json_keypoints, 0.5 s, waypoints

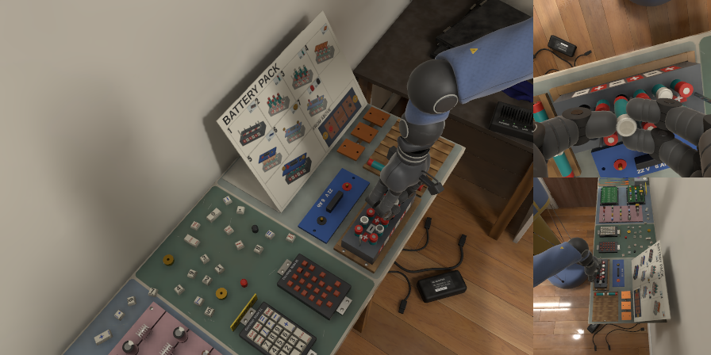R 664 -88 97, -2 9 -100, -20 97 9, 5, tips 0 -15 158, 15 13 160, -15 11 159. Base. Camera 227 318 1092, 53 -15 -83, -40 -91 -9
{"arm": {"points": [665.6, -99.3, 216.3, 666.1, -100.6, 95.7, 661.0, -76.2, 98.0], "thumb": [0.0, -15.3, 157.8], "index": [15.2, 12.9, 159.9], "middle": [-15.2, 11.4, 159.0]}, "base": [0.0, 0.0, 0.000]}

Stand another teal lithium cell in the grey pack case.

{"arm": {"points": [665.3, -98.3, 206.2, 665.2, -97.2, 85.8, 661.1, -77.7, 87.6], "thumb": [0.0, -10.8, 155.7], "index": [15.2, 7.1, 156.9], "middle": [-15.2, 8.9, 157.8]}}
